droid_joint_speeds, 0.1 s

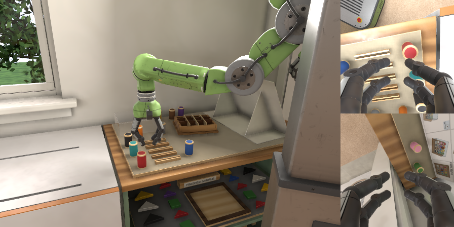R joints -9 37 33 27 159 100 54, 709 -53 250, 22 20 -96, -27 95 14, 24, tips 18 -20 147, 18 20 147, -18 20 147, -18 -20 147. L joints 82 -32 57 70 141 118 -6, 129 517 107, 1 -1 -100, -43 90 -1, 23, tips 18 20 146, 18 -20 147, -18 -20 147, -18 20 146. Torso joints 839. Base. Camera -588 233 494, 90 26 -35, 28 -96 1

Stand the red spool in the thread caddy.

[0.00, 0.01, -0.01, -0.01, 0.00, -0.01, 0.00, 0.81, 0.000, 0.000, 0.000, 0.000, 0.000, 0.000, 0.000, 0.000, 0.000, 0.000, 0.000, 0.000, 0.25, 0.08, -0.04, -0.08, 0.03, -0.06, -0.21, 0.82, 0.000, 0.000, 0.000, 0.000, 0.000, 0.000, 0.000, 0.000, 0.000, 0.000, 0.000, 0.000, 0.000, 0.000, 0.000, 0.00]
